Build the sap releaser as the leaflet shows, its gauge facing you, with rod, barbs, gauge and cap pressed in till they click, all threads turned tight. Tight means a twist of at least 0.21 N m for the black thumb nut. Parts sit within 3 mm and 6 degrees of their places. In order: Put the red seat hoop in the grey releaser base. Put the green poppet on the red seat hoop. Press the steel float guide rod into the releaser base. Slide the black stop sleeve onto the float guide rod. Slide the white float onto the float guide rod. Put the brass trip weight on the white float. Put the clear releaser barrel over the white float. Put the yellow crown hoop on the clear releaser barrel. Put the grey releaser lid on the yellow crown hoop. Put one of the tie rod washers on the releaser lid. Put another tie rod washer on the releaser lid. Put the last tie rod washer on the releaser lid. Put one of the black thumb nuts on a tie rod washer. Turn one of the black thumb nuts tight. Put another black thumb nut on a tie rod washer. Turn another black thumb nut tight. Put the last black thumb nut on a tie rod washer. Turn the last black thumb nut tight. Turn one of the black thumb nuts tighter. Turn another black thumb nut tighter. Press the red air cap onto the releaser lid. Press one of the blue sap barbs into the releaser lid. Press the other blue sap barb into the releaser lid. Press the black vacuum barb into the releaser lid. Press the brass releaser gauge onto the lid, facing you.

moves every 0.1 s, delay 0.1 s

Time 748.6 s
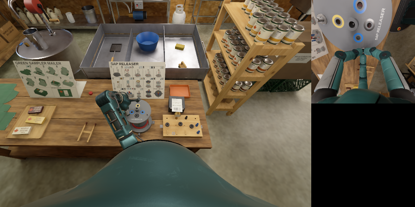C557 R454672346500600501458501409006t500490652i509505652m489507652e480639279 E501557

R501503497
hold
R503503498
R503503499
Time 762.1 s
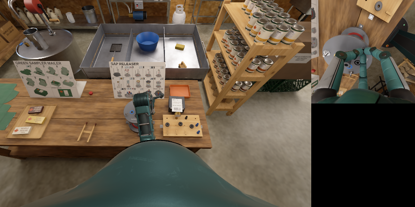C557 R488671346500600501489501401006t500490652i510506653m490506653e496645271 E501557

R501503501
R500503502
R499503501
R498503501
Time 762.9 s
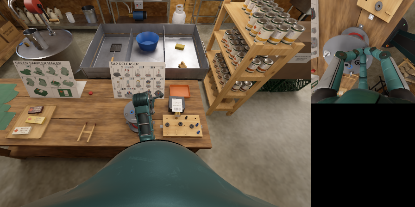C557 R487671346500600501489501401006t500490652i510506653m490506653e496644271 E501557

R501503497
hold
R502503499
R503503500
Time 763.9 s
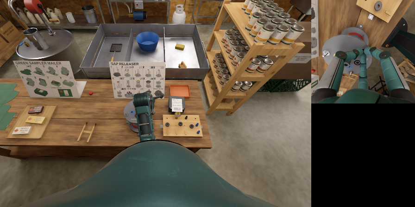C557 R488671346500600501489501401006t500490652i510506653m490506653e496645271 E501557

R503503501
R503503502
R502503502
R500503503
R499503503
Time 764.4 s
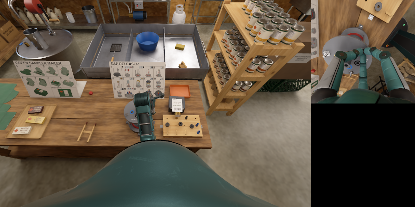C557 R488671346500600501489501401006t500490652i510506653m490506653e496644271 E501557

R497503502
R496503500
R496503499
R497503498
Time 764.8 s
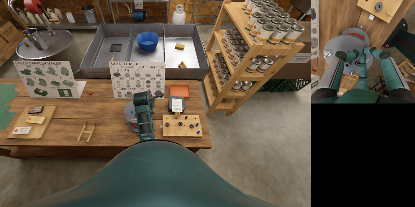C557 R487671347500600501489501401006t500490652i510506653m490506653e496644271 E501557

R498503497
R499503496
R500503496
R501503496
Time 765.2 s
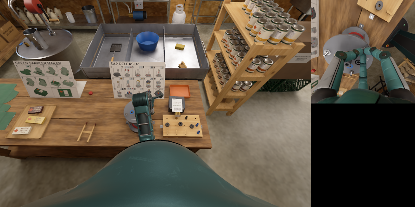C557 R487671346500600501489501401006t500490652i510506653m490506653e496644270 E501557

R502503497
R503503498
R504503499
R503502501
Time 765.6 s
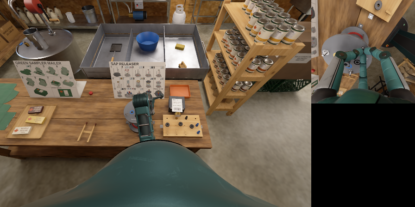C557 R488672345500600501489501401006t500490652i510506653m490506653e496645270 E501557

R503500502
R503500502
R501500502
R500499502
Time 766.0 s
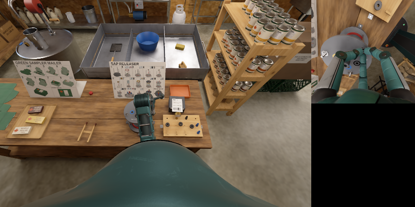C557 R488672345500600500489500401006t500490652i510506653m490506653e497645270 E501557

hold
R500500502
hold
hold
R500504501
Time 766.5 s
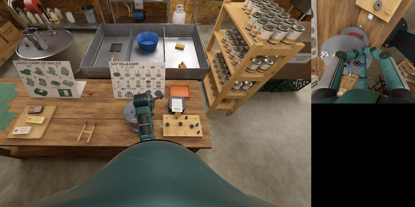C557 R488672345500600500489500401006t500490652i510506653m490506653e496645270 E501557

R500508500
R500509500
R500509500
hold
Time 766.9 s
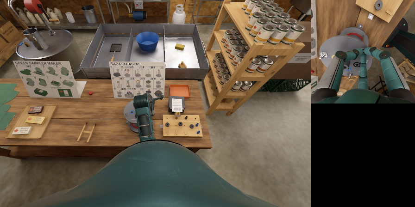C557 R488674345500600501489501401006t500490652i510506653m490506653e496645269 E501557

hold
hold
Rt500513492i481489487m519489487
Rt500503496i492495493m508495493
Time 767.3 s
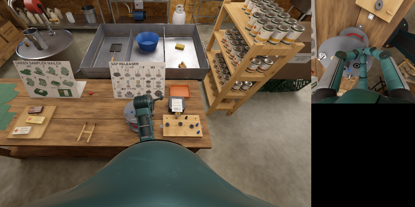C557 R488675345500600501489501401006t500490652i510506653m490506653e496645269 E501557

Rt500492500i504503498m496502498
Rt500488501i509505500m491505500
Rt500487502i510506501m490506501
Rt500494501i507504501m493504501
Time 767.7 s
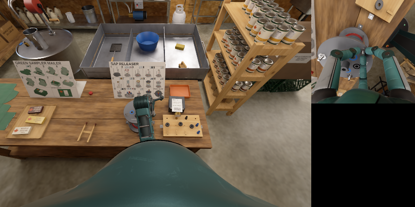C557 R488676345500600500489500401020t500481652i516509652m484509652e496645268 E501557

Ri502501500m498501500
hold
hold
hold
R500490500
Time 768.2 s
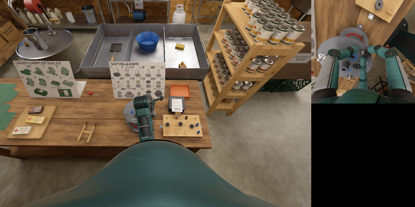C557 R488676345500600500489500401029t500477653i520511652m480511652e496645268 E501557

R501481500t500497500i503502500m497501500
R507478500500502500500t500493500i506503500m494503500
R516480499500504500500t500494500
R529485499500506500500
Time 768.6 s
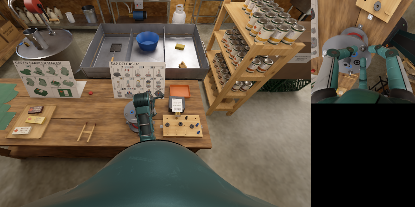C557 R489670345500600501488501401035t500474653i522513652m478513652e496645270 E501557

R540491499499509500500
R543500499499510500500
R540508499500509500500
R531517498500507500500
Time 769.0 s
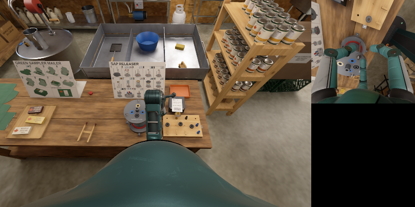C557 R504666345500600500476500403042t500471653i525515652m475515652e500644272 E501557

R523525499500505499500
R519536499500504499500
R519544499500504500500
R517547499500504500500
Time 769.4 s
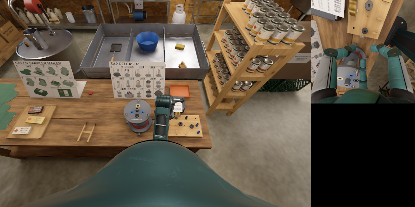C557 R515677344500600500468500405042t500471653i525515652m475515652e503645268 E501557

R514544500500503499500
R508539500501502499500
R502533500
R500525499
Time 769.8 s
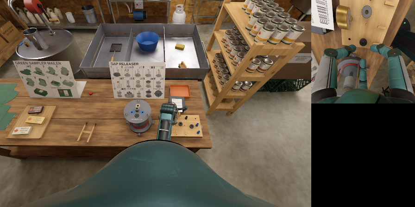C557 R521695344500600499463499407042t500471653i525515652m475515652e503646264 E501557

R499517499
R500509500
hold
hold
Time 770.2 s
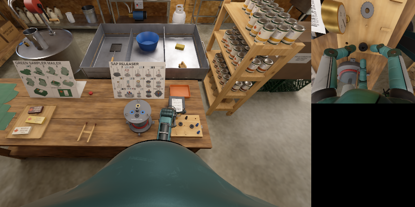C557 R521704344500600500463500407042t500471653i525515652m475515652e503646263 E501557

hold
R499506499
R499513499500499500500
R500516500
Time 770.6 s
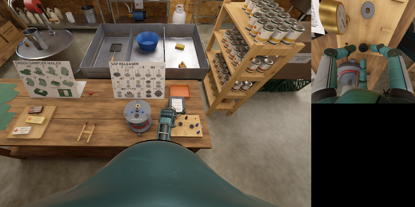C557 R521705344500600500463500407042t500471653i525515652m475515652e503646262 E501557

R501515500
R500512500
R500509500500500500500
R500505500
